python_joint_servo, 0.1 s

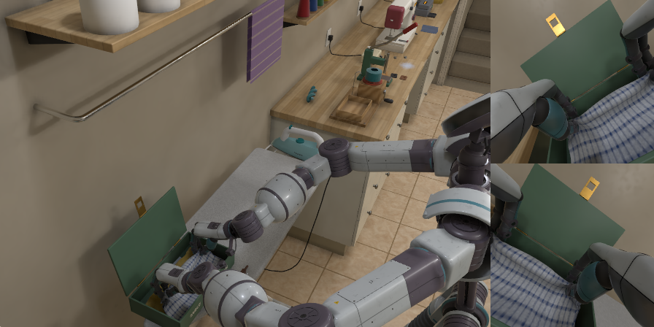R joints 82 3 -93 76 17 -72 87, 790 243 962, 31 0 -95, 95 4 31, 0, tips 24 48 153, 33 66 155, 6 61 154. L joints 96 66 -112 94 22 -28 80, 783 451 962, 31 1 -95, -95 -2 -31, 0, tips 23 -48 153, 33 -67 155, 5 -62 155. Torso joints 553. Base. Camera 93 1224 2210, 38 -72 -59, -88 -48 2
right.servo_j([1.430, 0.044, -1.627, 1.334, 0.298, -1.263, 1.512])
right.gripper.move(0.000)
right.move_thumb(0.024, 0.048, 0.153)
right.move_index(0.033, 0.066, 0.155)
right.move_middle(0.006, 0.061, 0.154)
left.servo_j([1.678, 1.146, -1.963, 1.644, 0.376, -0.488, 1.400])
left.gripper.move(0.000)
left.move_thumb(0.023, -0.048, 0.153)
left.move_index(0.033, -0.067, 0.155)
left.move_middle(0.005, -0.062, 0.155)
torso.move(0.553)
base.move(0.000, 0.000, 0.000)

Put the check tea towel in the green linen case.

right.servo_j([1.425, 0.028, -1.654, 1.275, 0.253, -1.212, 1.541])
right.move_thumb(0.024, 0.073, 0.144)
right.move_index(0.029, 0.048, 0.148)
right.move_middle(0.007, 0.052, 0.150)
left.servo_j([1.607, 1.118, -1.906, 1.593, 0.270, -0.474, 1.482])
left.move_thumb(0.024, -0.074, 0.143)
left.move_index(0.029, -0.048, 0.147)
left.move_middle(0.007, -0.052, 0.150)
